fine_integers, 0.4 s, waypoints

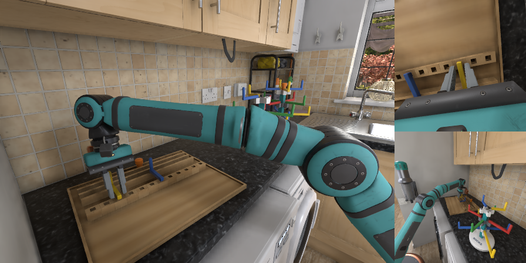R 625 700 48, -20 -5 -98, -22 97 0, 22. Base. Camera 132 698 363, 85 -43 -31, -46 -89 -2
62507,70029,4784,3301,-29140,342,2173,0,0,0

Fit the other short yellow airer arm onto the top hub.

62536,70012,4808,3300,-29140,341,0,3,5,0
